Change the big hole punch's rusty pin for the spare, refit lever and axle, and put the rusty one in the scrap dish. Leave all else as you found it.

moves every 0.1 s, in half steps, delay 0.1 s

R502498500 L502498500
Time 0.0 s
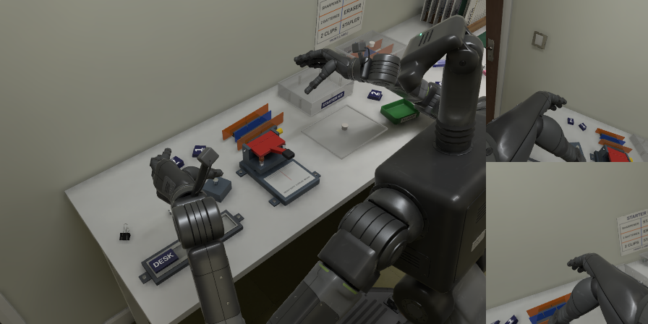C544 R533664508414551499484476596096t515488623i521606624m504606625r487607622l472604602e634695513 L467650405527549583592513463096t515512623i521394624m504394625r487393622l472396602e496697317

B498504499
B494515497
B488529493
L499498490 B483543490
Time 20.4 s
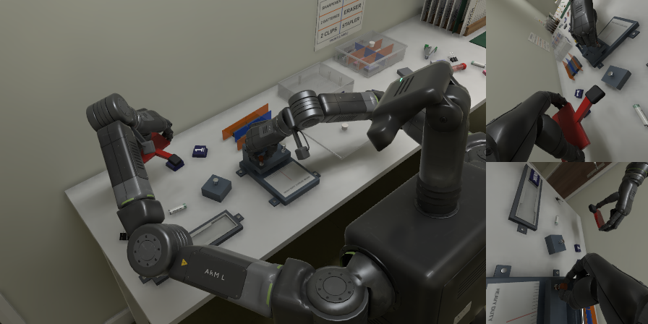C544 R502698460498594534400500493002t515534625i516558626m506544570r490540562l479539556e596673478 L432679452476595522434500425086t515505625i524404625m506404625r490457556l478459551e455664363

Rm500500497r500501497l500500498
hold
Rm500500497l500501499
R504496499
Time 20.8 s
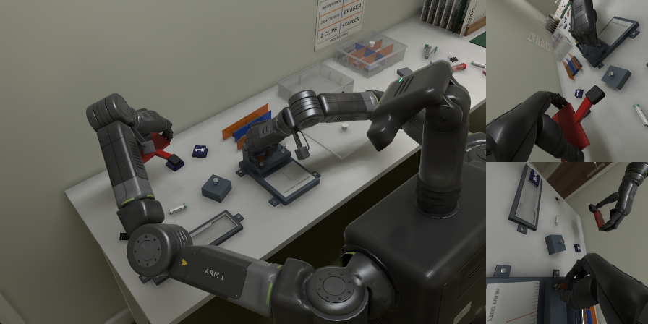C544 R502698461498594534400500493002t515534625i516558626m506544567r490541559l479540553e596673478 L432679452476595522434500425086t514506625i524404625m506405625r490457556l478459551e455664363

Rm500501498r499501499l500501499
hold
R502498500
Lt503453498m499524497
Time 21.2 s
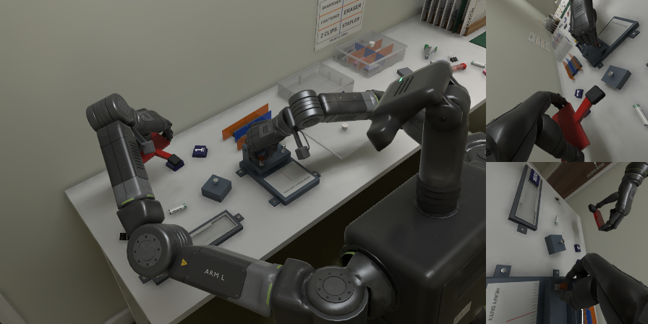C544 R502698461498594534400500493002t515534625i516558626m506545565r490542558l478541552e596673478 L432679452476595522434500425086t514506624i524404625m506405625r490457556l478459551e455664363

R502488500
R502470498
R506442501e495464505
R513420504
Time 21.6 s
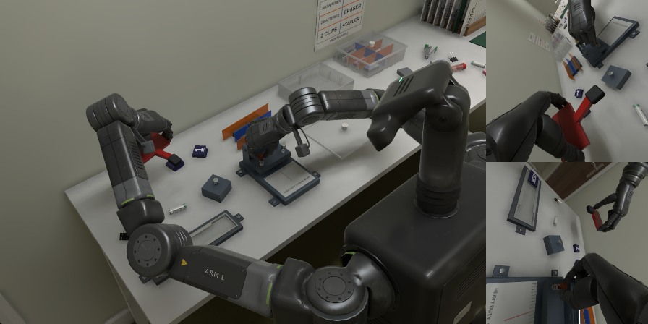C544 R502695461498594534400500493002t515534625i516558626m506545564r490542558l478541552e596672478 L432679452476595522434500425086t515505625i524404625m506405625r490457556l478459551e455664363

R537422519490510501500
R568448539474524503500
R597478558462536505500
R612494566458540506500
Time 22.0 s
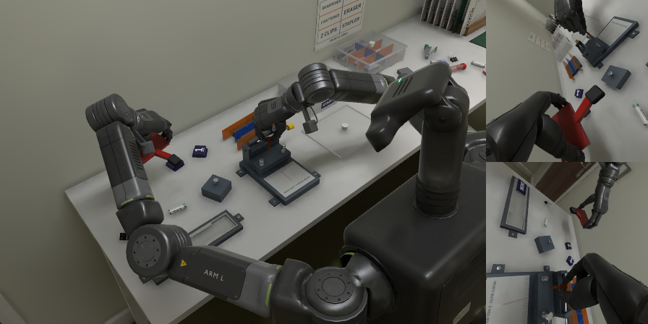C544 R510683465499597525400499502002t515534624i516558626m506545564r490542558l478541552e599665480 L432679452476595522434501425086t515505625i524404625m506405625r490457556l478459551e455664363

R614500565458542506500
R612504564460542505500e621514496
R594528554466536505500e612518489
R568564537476522503500e593528483
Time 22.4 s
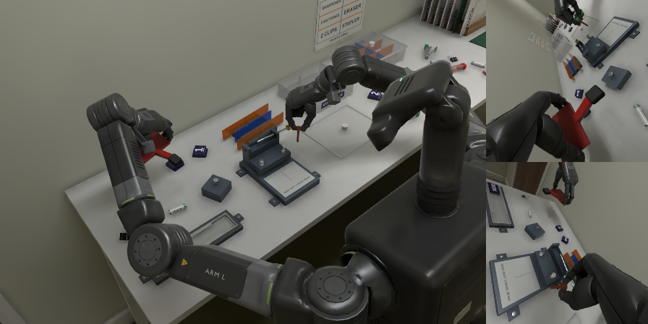C544 R530684476498600499404499529002t515534624i516558626m506545564r490542558l478541552e622669481 L432678452476595522434500425086t515505625i524404625m506405625r490457556l478459551e455664363

R537592519488510500500
R515592506
R504578501
R502560498504500499500
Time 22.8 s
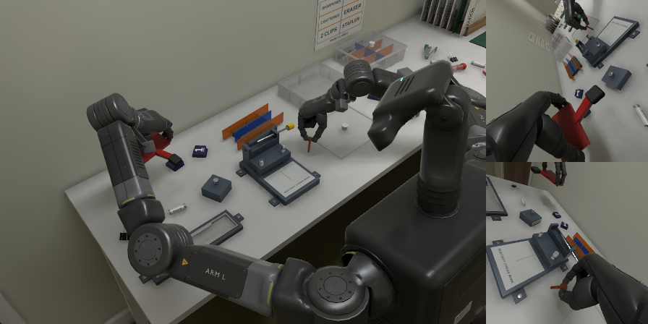C544 R537700480497600491407501536002t515534624i516559626m506545564r490542558l478541552e636675478 L432679452476595522434500425086t515505625i524404625m506405625r490457556l478459551e455664363

R503542504512500496500
R506532511523500493500
R508524515531500488500
R508526513535500487500
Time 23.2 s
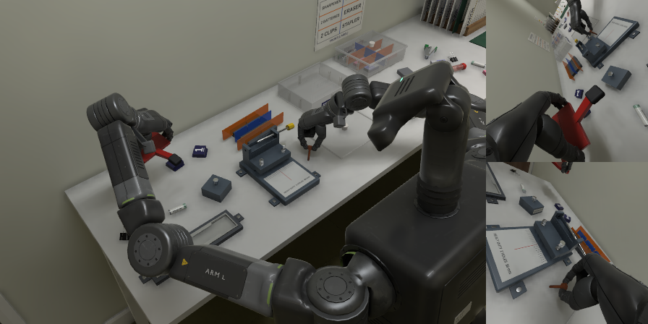C544 R538708482500600501407500536002t514535624i516559626m506545564r490542558l478541552e637678477 L433678452476595522434500425086t515505625i524404625m506405625r490457556l478459551e455664363

R505526509535500487500
R503524506531500490500
R503516504523500491500t501504499i501496499
Rt499500500i500499500
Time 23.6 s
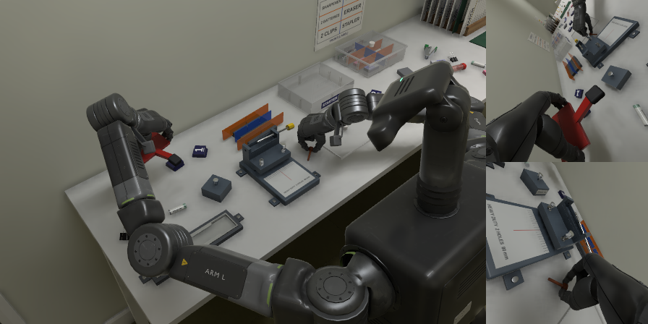C544 R539713485508597521407500536002t515535624i516559626m506545564r490542558l478541552e635680477 L432679452476595522434500425086t515505625i524404625m506405625r490457556l478459551e455664363

R502500500t500499500i500501500
Rt500498500i500502500
Rt500498500
Rt500497500i499503500
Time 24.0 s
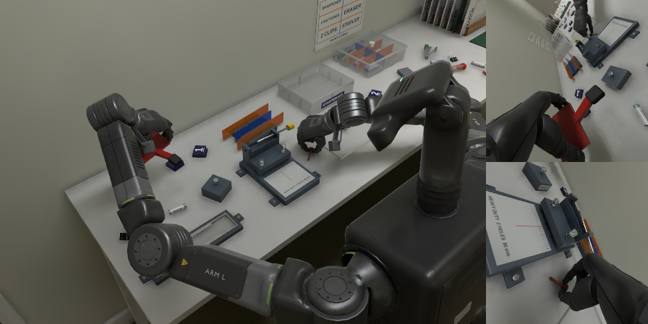C544 R539714485510597524407500536005t514532625i516560626m506545564r490542558l478541552e634680477 L432678452476595522434500425086t515505625i524404625m506405625r490457556l478459551e455664363

Rt500493500i499508500m500500502r500500502l500499502
Rm500497504r500500504l500499504
Rt501496500i500504500m500498505r500499503l500499503
Rm500500503r500500502
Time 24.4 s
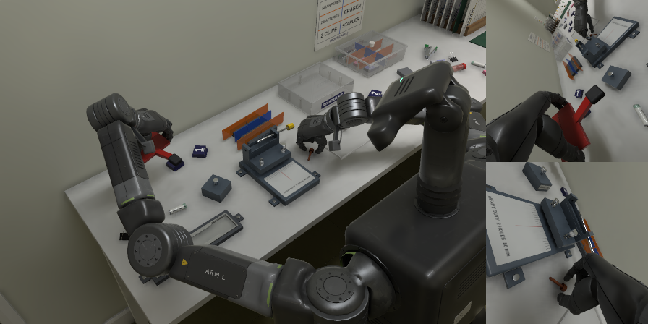C544 R539714485510597524407500536014t514526625i515568626m506543567r490541561l478540555e634680477 L432678452476595522434500425086t515505625i524404625m506405625r490457556l478459551e455664363

Rm500500502r500500502l500500502
Rm500500502r500500502
Rm500500502r500500502
Rm500500502r500500502l501500502
Rm500500502r500500502
Rm500500502 Lt502454498i499528500
Rr500499501l500500501
